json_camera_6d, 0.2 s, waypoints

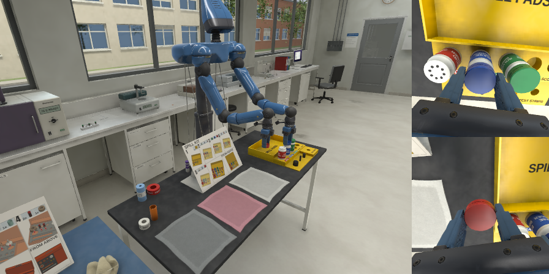R 413 52 1594, 3 92 39, 56 -34 75, 51. L 585 36 1656, 3 92 39, 73 -29 62, 51. Base. Camera 832, -3 -92 -39
{"right": {"position": [0.413, 0.052, 1.594], "rotation": [-0.825, -0.198, 0.529, 0.564, -0.337, 0.754], "gripper": 0.051}, "left": {"position": [0.585, 0.036, 1.656], "rotation": [-0.677, -0.266, 0.686, 0.735, -0.285, 0.615], "gripper": 0.051}, "base": [0.000, 0.000, 0.000]}

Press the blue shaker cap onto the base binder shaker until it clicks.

{"right": {"position": [0.413, 0.053, 1.595], "rotation": [-0.825, -0.191, 0.532, 0.564, -0.336, 0.754], "gripper": 0.041}, "left": {"position": [0.585, 0.042, 1.658], "rotation": [-0.677, -0.265, 0.686, 0.735, -0.285, 0.615], "gripper": 0.041}, "base": [0.000, 0.000, 0.000]}
